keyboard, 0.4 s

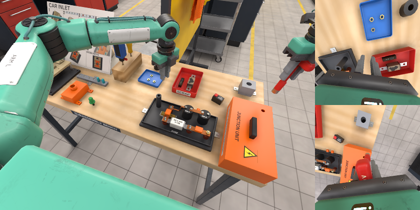R 430 326 395, 0 100 0, 100 0 5, 21. L 32 443 536, 0 100 -1, 74 1 67, 18. Base. Camera 542, 0 77 64, 100 0 0

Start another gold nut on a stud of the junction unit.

R> x21 L> a48 f19 w82 q46
